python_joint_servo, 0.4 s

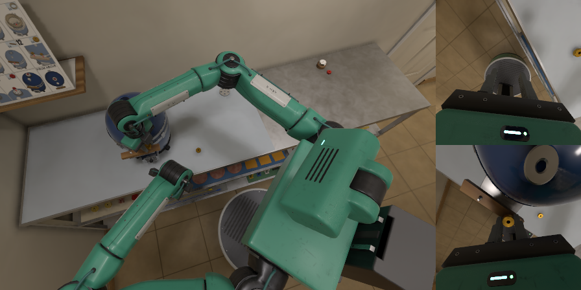R joints 101 7 -89 76 -80 94 -117, 615 63 230, 0 1 -100, 11 -99 -1, 23. L joints 98 37 -99 127 -88 83 -85, 427 110 119, 1 1 -100, 10 -99 -1, 46. Torso joints 579. Base. Camera 209 183 940, 23 -34 -91, -84 -54 -1
right.servo_j([1.770, 0.119, -1.561, 1.321, -1.388, 1.643, -2.045])
right.gripper.move(0.023)
left.servo_j([1.716, 0.645, -1.725, 2.221, -1.528, 1.455, -1.476])
left.gripper.move(0.046)
torso.move(0.579)
base.move(0.000, 0.000, 0.000)

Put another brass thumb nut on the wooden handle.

right.servo_j([1.787, 0.117, -1.597, 1.322, -1.365, 1.616, -1.295])
right.gripper.move(0.000)
